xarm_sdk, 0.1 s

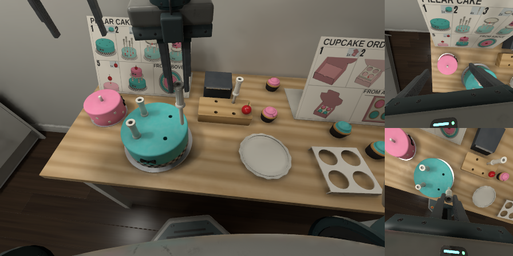R 439 1 282, 0 -1 -100, 0 -100 1, 25. L 683 288 304, 0 0 -100, 0 -100 0, 128. Camera 129 -5 540, 58 -5 -81, -8 -100 0
right.set_servo_cartesian([439.1, 1.0, 282.3, 179.5, 0.1, -0.1])
right.set_gripper_position(163)
left.set_servo_cartesian([683.1, 288.2, 304.2, 180.0, 0.2, 0.0])
left.set_gripper_position(850)

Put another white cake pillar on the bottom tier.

right.set_servo_cartesian([414.1, 49.6, 273.5, 179.9, 0.2, 0.0])
right.set_gripper_position(0)
left.set_servo_cartesian([683.1, 288.7, 304.4, 180.0, 0.1, 0.0])
